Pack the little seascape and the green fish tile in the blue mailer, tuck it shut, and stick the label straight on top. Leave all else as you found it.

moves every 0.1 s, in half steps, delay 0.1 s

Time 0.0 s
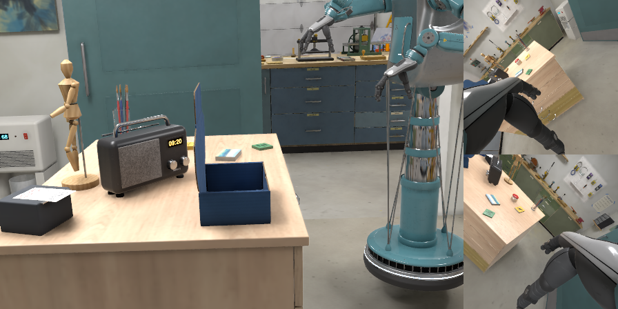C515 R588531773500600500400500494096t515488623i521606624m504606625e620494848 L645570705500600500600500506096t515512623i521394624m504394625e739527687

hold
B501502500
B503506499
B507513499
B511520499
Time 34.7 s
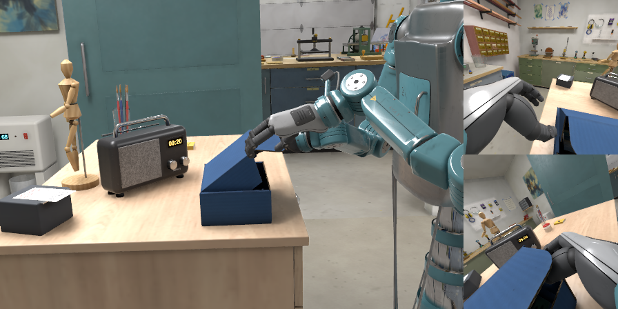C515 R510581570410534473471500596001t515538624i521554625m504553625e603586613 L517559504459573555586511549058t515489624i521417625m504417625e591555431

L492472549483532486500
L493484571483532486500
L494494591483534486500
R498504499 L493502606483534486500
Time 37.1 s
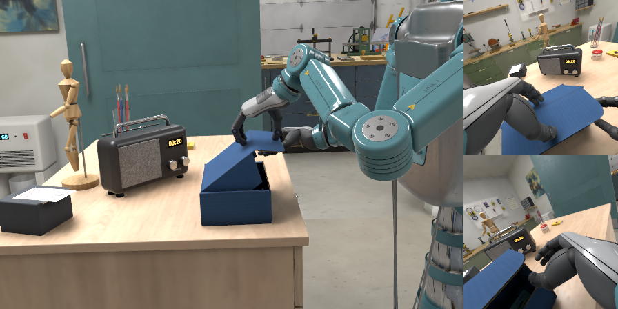C515 R521581575413537467463497593028t515525624i522568625m504569625e611584628 L517564541502591542600498500059t515490624i521417625m504416626e565551457

R470488555514466490500t500504500i500496500m500495500e482450605
R454490533516466492500m500495500e466450582
R436492513517466490500t500504500i500496500m500495500e450452556
R427492502517466490500t500504500i500496500m500495500e440452539
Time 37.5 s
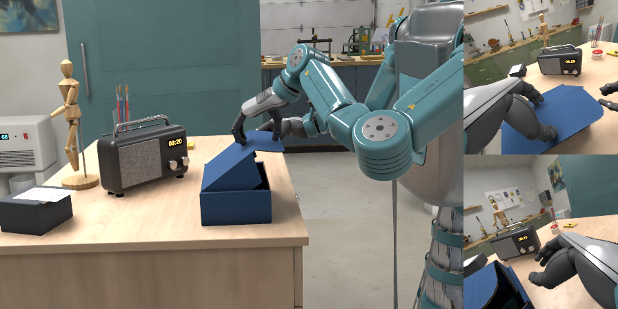C515 R515579584426547452442490581021t515529624i521565625m504564625e605574645 L517564541502591542600498500059t516490624i521417625m504416626e565551457

R424492497514466490500i500496500m500495500e437452529 Lm500502499
R422492496514468490500t500503500i500496500m500494500e435452522
R420492495517468490500t500504500i500496500m500494500e434448517
R420492495517466490500i500496500m500494500e433446511
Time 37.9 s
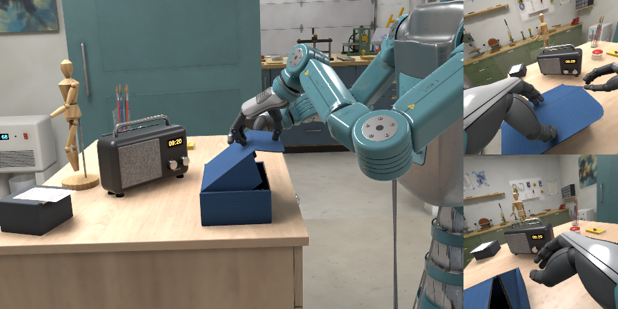C515 R499578584442557442424487564012t515532624i521560625m504558626e591564650 L516564541502591542600498500058t516490624i521417625m504416625e565551458

R421494493514466490500t500504500i500496500m500494499e433446504 Lt499500500
R423496487514466490500t500504500i500495500 Lm500501500
R430502470517466490500t500504500i500495500m500497500
R441508448517466490500t500504500i500495500 Lm500501501
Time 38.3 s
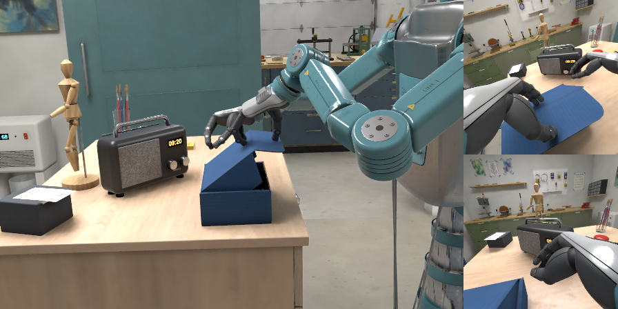C515 R484577581461567437410487542001t516537624i522555625m504552625e577553649 L517564541502591542600498500058t515490624i521417625m504417625e565551458

R456518424516468492500t499504500i500496500
R469524406513470492500t499504500
R477528398513470492500t500503499i499497499m500498499e441476424
R482528398513472492500t501512496i499491497m500496498e445474419
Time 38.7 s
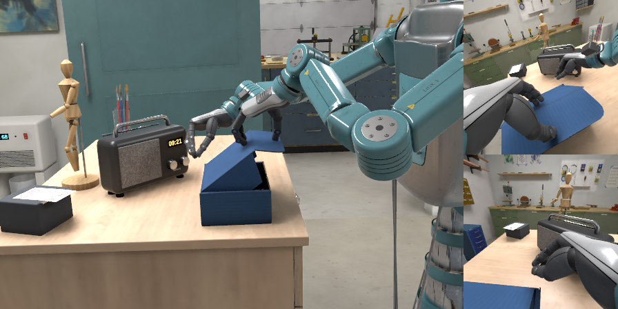C515 R476581565480576438402490519000t515541625i522552626m504550625e564547636 L517564541502591542600498500058t515490624i521417625m504417625e565551458

R487532415512480494500t502519492i498486494m501494497
R498538437508488496500t501511496i499492496m500497498
R502538460503494500500t501502499i500497499m500501500
R505538472t501501499i500498499 Lm499501500
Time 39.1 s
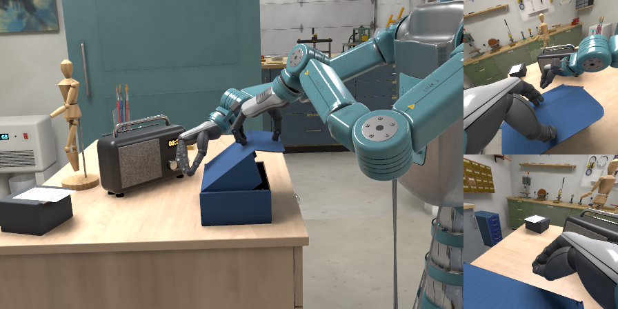C515 R474588549492581442400493505000t514543624i521551625m504549624e558546623 L516564541502591542600498500058t515490624i521417625m504417626e565551457

R504528483t501501499i500498499 L499508502500500514500
Rm500499500 L499516502499498539500
L500520500501498547500t500499500
L499518502500500542500m500499500
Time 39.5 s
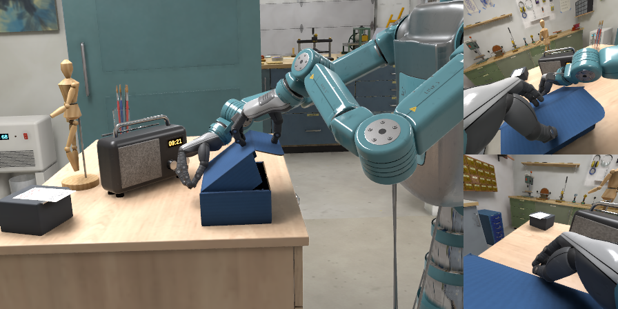C515 R475593546491581441400493504000t515542623i521551625m504550625e558548621 L516566541486590542599515501059t515491624i521417625m504418626e569556455

L492518501501500530500
L487520501499500522500t500498500
L483520500501500513500t501498500
L477520501m501500500e500500497
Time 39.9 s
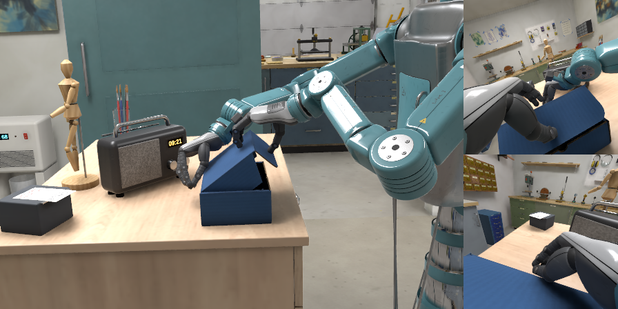C515 R475593546492581441400493504000t515542623i522551625m504549625e558548621 L514569541469585542594534500059t515491624i521417625m503417626e573560453

L471518499501500496500t501497500e490492503
L468518500500500486500e485488507
L474520501500500486500
L484526501499500487500
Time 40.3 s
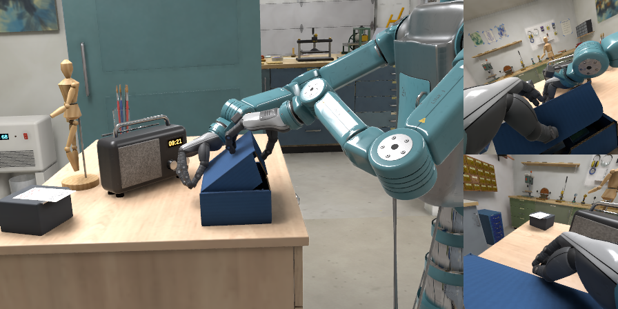C515 R475593546492581441400493504000t515542623i522551625m504549625e558548621 L509573541474587543596528500060t516492624i521417625m504417626e571558454

L496530499501500496500t499496501
Rt500501500 L503532500499498504500t499497501i500498500m499499500
L506532499499498502500t499497501i500497500m499498500
L504528501500500490500t499497500i500497500m499498500
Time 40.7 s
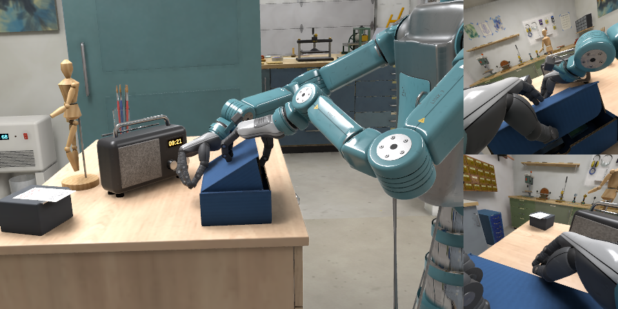C515 R475593546492581441400493504000t515542623i522551625m504549625e558548621 L509578541475587542596527500064t515493625i521416625m505414625e573560454

Rt500501499 L507526500501500481500t500498500i500496500m499498500
L512524501499500477500t500499500i500496500m498499500
L517526500499500477500t501499500i500496500m498501501
L517528500501500478500t501500500
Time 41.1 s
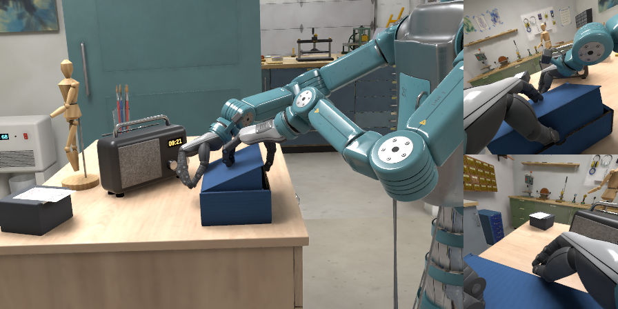C515 R475592546491581441400493505000t515542623i522551625m504549625e558548621 L511580541483589542598518500072t514495625i521411625m505405624e572560455

L516528499500500480500t500502500m498506501
L510522500499498484500m498509501
L504518501t500502500m498511501
L504520501500500493500m497513501
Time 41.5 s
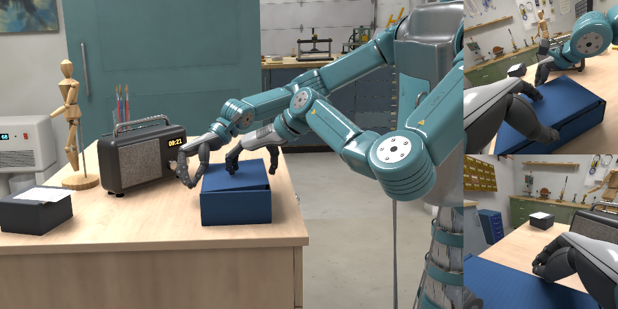C515 R475593546492581441400493505000t515542623i522551625m504549625e558548621 L513584541491590542600510501076t515496625i521410625m505401625e572560455

Lm497514500
Lm498514500
hold
Lm499510500
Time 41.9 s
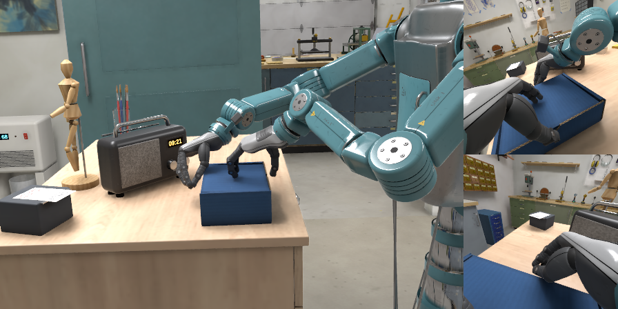C515 R475593546492581441400493505000t515542623i522551625m504549625e558548621 L513585541492590542600509500072t515497625i521410625m503409625e573560455

Ri500498500
R500496503 L504504498498498496500
R499482512502496501500 L504480491496494499500m499507500e490486497
R498464523503492502500 L502456477492492504500t500498500i500504500m500506500
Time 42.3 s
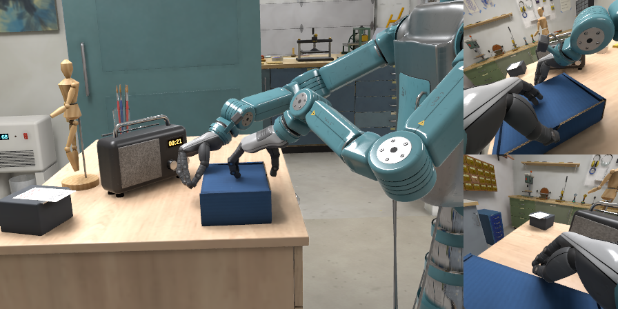C515 R475591547492581442400493504000t515541623i522551626m504549625e558548622 L514584540491591541600509502069t515497625i521410625m503416625e572559455

R497444535507490505500 L494446447489490509500t500492500i500510500m501505500
R499440539509486504500t500501500m500501500 L488458417487488508500t500490500i500513500m501509500
R503444534512480504500t500497500i500503500m500505500 L482472398489488509500t500490499i500512500m501512500
R509456526514478505500t500491501i501512502m500510501 L480484394489490509500t500490499i500512500m501512500e530472430
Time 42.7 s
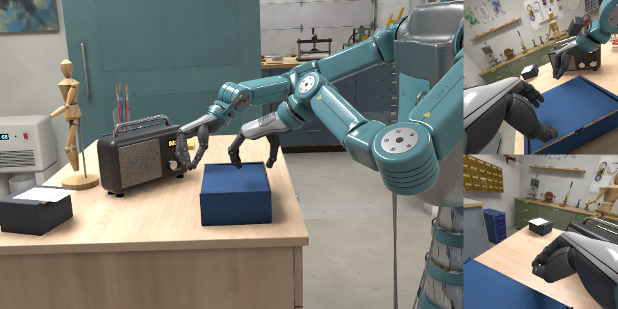C515 R475580555495584446401490493000t514540623i522551626m504550625e557540629 L511575525482593532598516509049t515488625i521422625m504426625e573554446

R515472513514476505500t500488500i501514500m500514500 L481490393489490509500t500490500i500512500m500505500e534470431
R518486506514474505500t500490500i500511499 L482490394489490509500t500490500i500505500m500504500e539470435
R519492501514474505500t500495500i499505499m500506500 L482490394489490509500t500494500i500502500m499500500e543470440
R516492502515476506500 L481490393489490509500t500495499i500505499m500504499e544468445
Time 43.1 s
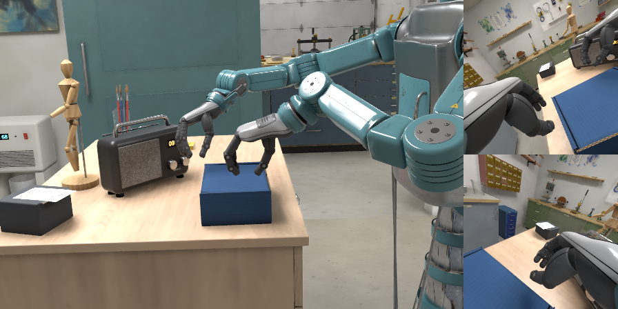C515 R479576557501589455404488474020t514529624i522564625m504564625e557536632 L507573502474594523596523514030t515477624i521432625m504433625e581548432

R519494501515476506500t501500501i499500500 L480490394490490510500t500499500i500502500m500501500e544468448
R519496501515474506500 L480490394490490510500t500499500i500501500e544468453
R519494501514474505500 L481490393489488509500t501490498i500505498m500503499e543468457
R519492501514476505500 L481490393489488509500t500498500i500499500m500500501e541468463
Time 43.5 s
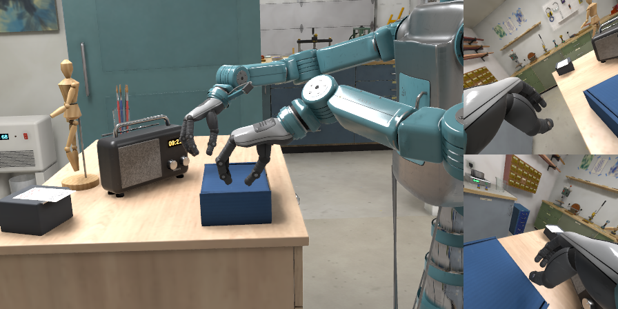C515 R483575558504594465411487456020t515529624i521564626m504564625e556533633 L502570479466593514593531519024t516473624i521435625m504434625e590541422

R519492501514476508500 L481490393489490509500t500496500i500503500m500501500e540468467
R519492501515474506500 L481490393487490511500t499504501i500496501m500498500e540470472
R519492501514474505500 L480490394489490512500t499502501i500498501m500499500e536472477
R519494501514476505500 L480492394490490510500e531474480
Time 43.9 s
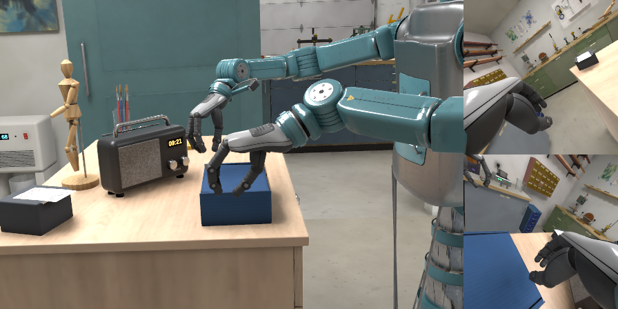C515 R487573558505597476421489440020t515529624i521564626m504564625e556531634 L498568457459591504589539523023t515472624i521434625m504434625e599535416

R519494501515476506500 L480490394489490509500
R519494501515476506500 L481490393489490509500
R520494502515476506500 L481490393489488509500
R522494501514476505500 L481490393490488510500
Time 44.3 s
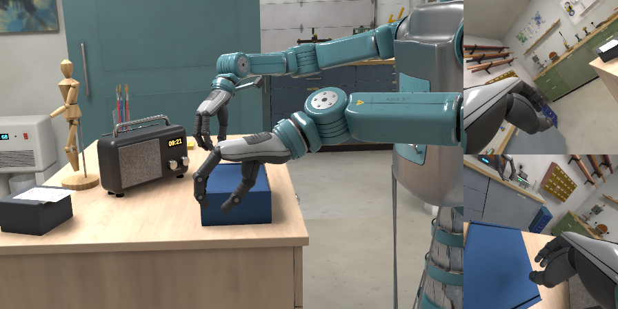C515 R491572559503599487433493426020t515529624i521564626m504564625e556529634 L493566434453588494584547526025t515473625i521433626m504434625e604530413

R519494501514476505500e496482499 L480490394490490510500
R517494500514478505500 L480492397489490509500
R514494500511480505500 L482492408489490509500
R512496501508484503500 L486494424493492507500
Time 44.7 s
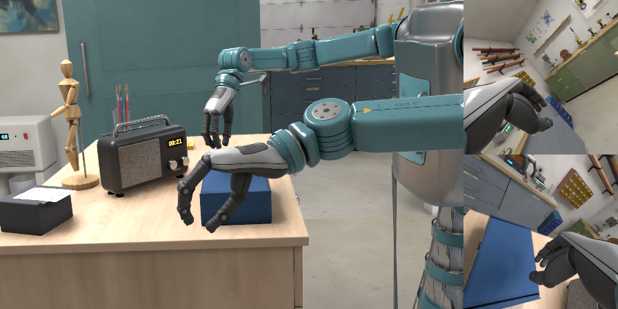C515 R494571559501600497446498416020t515529624i521564626m504564625e555526634 L489564412448584484579554528025t515473625i521433626m504434625e605529412

R509496501506490502500 L490496446494494505500
R506498499504494501500 L493496465
R503500500
hold
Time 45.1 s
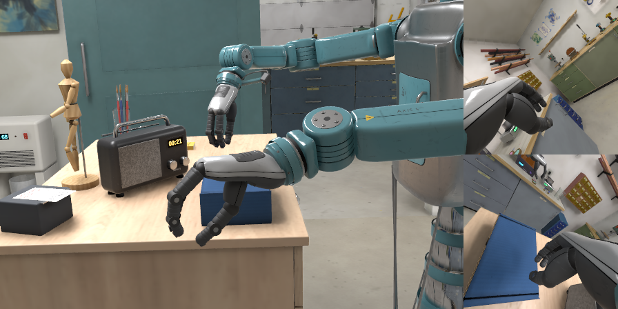C515 R496571560500600500451500413020t515529624i521564626m504564625e555525634 L487563404447582480577557529025t515473625i521433626m504434625e604530413

L500500500
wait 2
B501500496
B502502486
B504505473
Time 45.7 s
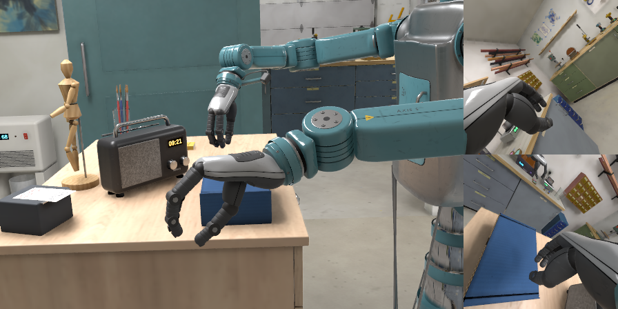C515 R496570561500600500450500413020t515529624i521564626m504564625e556525635 L486563405446582481577557528025t515473625i521433626m504434625e602530413

B506507460
B508508450
B510510441
B511511433
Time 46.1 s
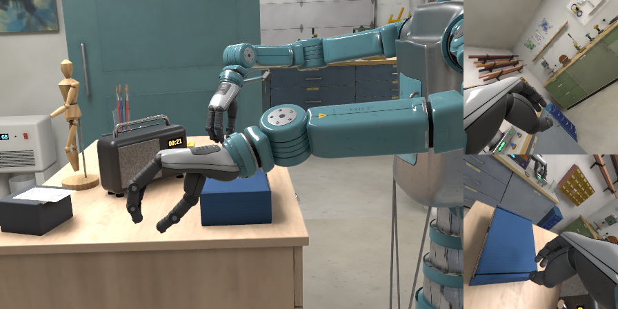C515 R496571576500600500439500421020t515529624i521564626m504564625e567525642 L466563423444582488580557518025t515473625i521433626m504434625e579530416

B512512428
B512512426
B512512425
B512512427
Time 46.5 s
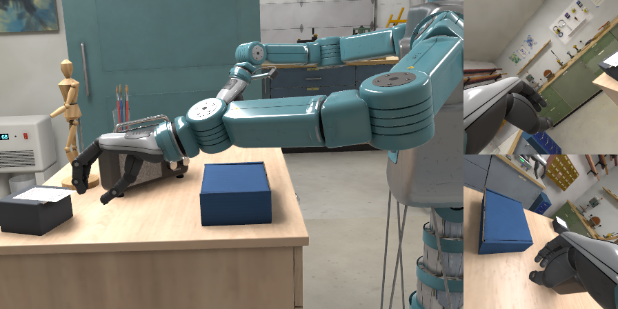C515 R501571602500600500423500436020t515529624i521564626m504564625e585525651 L438563459443582500582557500025t515473625i521433626m504434625e547530428

B512512431
B510511437
B509509446
B507507456
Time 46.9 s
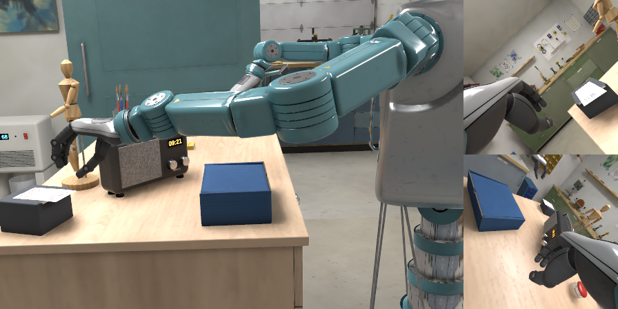C515 R511571624500600500412500453020t515529624i521564626m504564625e602525655 L420564497444582512581557483025t515473625i521433626m504434625e521530443

B505505467
B503503479
B501502491
hold
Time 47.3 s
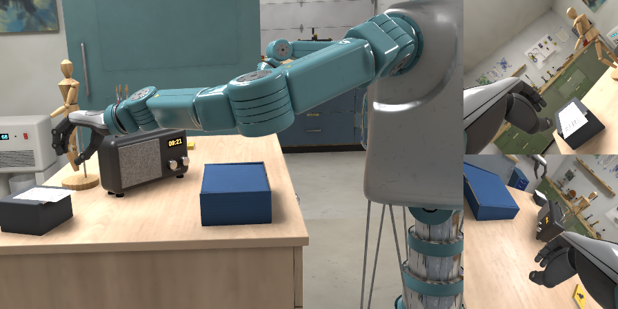C515 R516571633500600500408500461020t515529624i521564626m504564625e608525655 L415563515446582517579557476025t515473625i521433626m504434625e513530450

hold
hold
hold
L499524502503500510500
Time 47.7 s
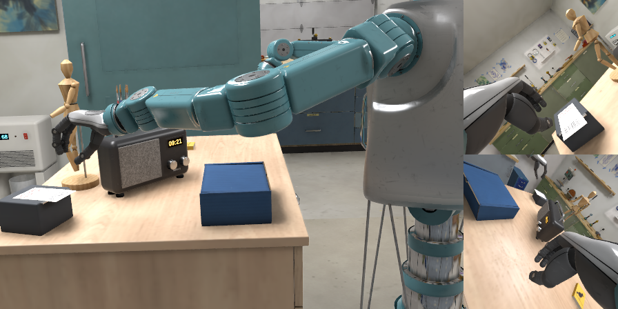C515 R516571633500600500408500461020t515529624i521564626m504564625e608525655 L415563514446582517579557476025t515473625i521433626m504434625e513530450

L499548504506500519500
L501574513509502526500e525594520
L500582514510502531500e544640541
L499580504509500529500e555646557
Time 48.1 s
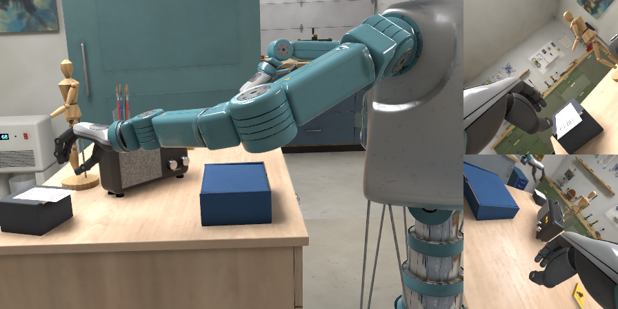C515 R516571633500600500408500461020t515529624i521564626m504564625e608525655 L414573516435573521569568478024t515473625i521433626m504434625e518548454

L497562500507500525500e561634576
L493548503505500521500e559622606
L483540503502498514500
L471528506
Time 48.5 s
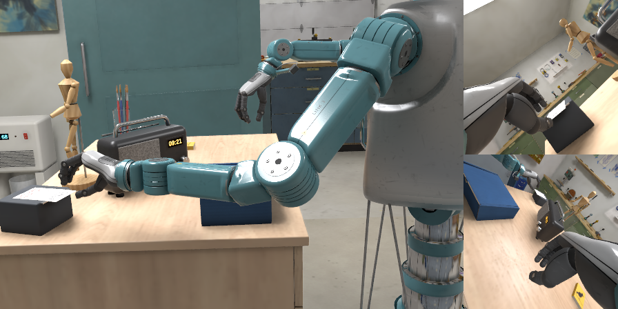C515 R516571633500600500408500461020t515529624i521564626m504564625e608525655 L413586517424560525557580482024t515473625i521433626m504434625e529572474

L466516510
L469508512
L481500506
L492498501
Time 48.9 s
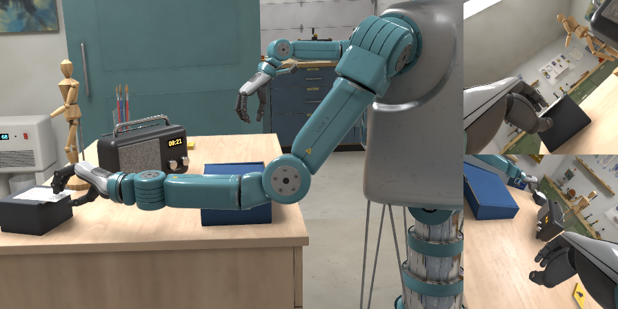C515 R516571633500600500408500461020t515529624i521564626m504564625e608525655 L407589519423559525556581482024t515473625i521433626m504434625e527573491

hold
Lt500496500i500505500m500503500
Lt500494500i500506500m500505500
Lt500494500i500507500m500505500
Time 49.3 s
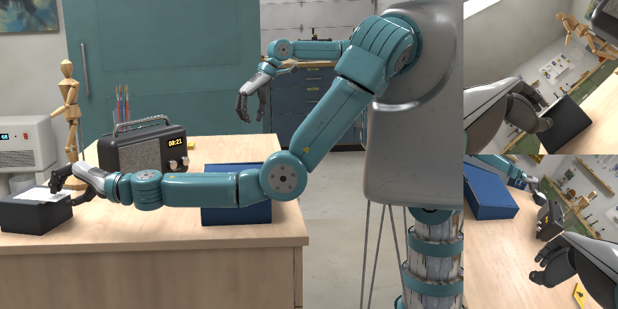C515 R516571633500600500408500461020t515529624i521564626m504564625e608525655 L406589519423559525556581482021t515471625i521436626m504435625e526573491

Lt500495500i500507500m500505500
Lt500495500i500507500m500505500
Lt500495500i500507500m500505500
Lt500495500i500507499m500505500
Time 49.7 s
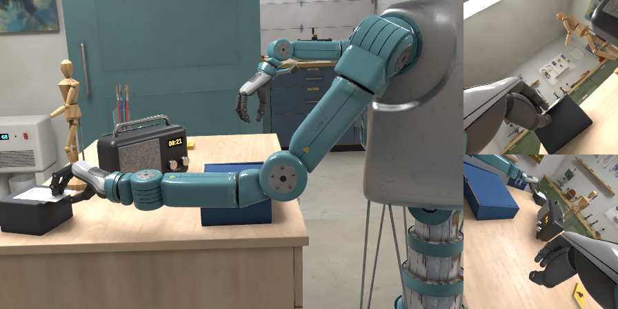C515 R516571633500600500408500461020t515529624i521564626m504564625e608525655 L406588519423559524556581482007t515465625i521444626m504442625e526573491

Lt500494500i500502499m500505500
Lt500499500m500505500
Lt500494498i500506498m500501499
Lt501489496i499509497m501503498
